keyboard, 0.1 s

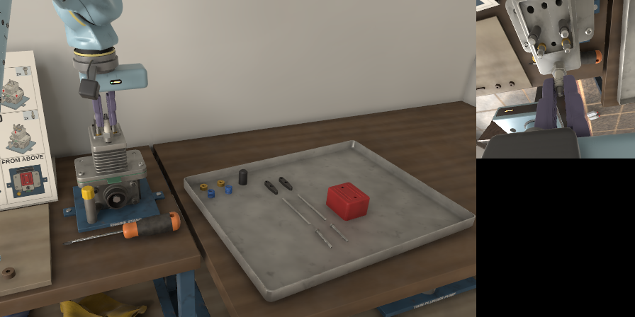R -222 307 695, 0 100 0, 93 0 37, 9. Base. Camera 507, 1 48 88, 100 -3 0

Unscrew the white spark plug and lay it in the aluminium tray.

> d1 s1 q12 x9
